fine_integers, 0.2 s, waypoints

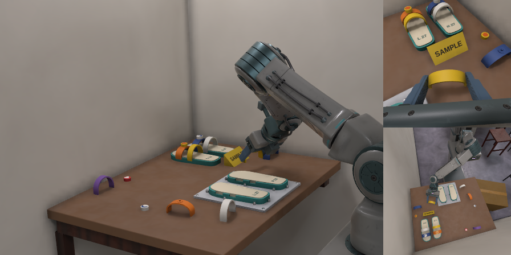R 610 -455 50, 66 -29 -69, -40 -91 0, 66. Base. Camera -275 1163 665, 54 -79 -27, -83 -55 -5
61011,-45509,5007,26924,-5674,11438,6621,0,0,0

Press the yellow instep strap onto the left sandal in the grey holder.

59383,-40640,7094,27419,-4540,11648,5621,-3,0,0
